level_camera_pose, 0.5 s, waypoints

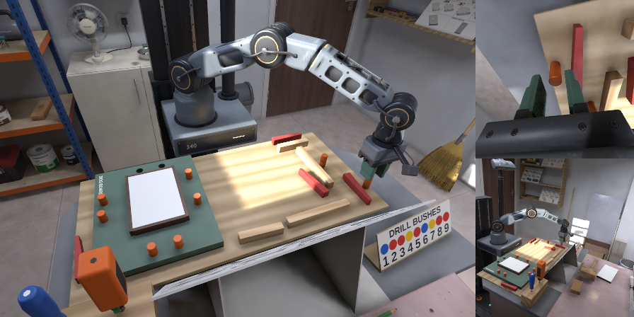R 376 497 558, 0 100 0, -94 1 -35, 30. Base. Camera 1420, 1 63 78, 100 -1 0
R594624389500600500406501465030 B500500500

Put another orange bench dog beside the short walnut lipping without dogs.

R594629389500600500406501465015 B499500500
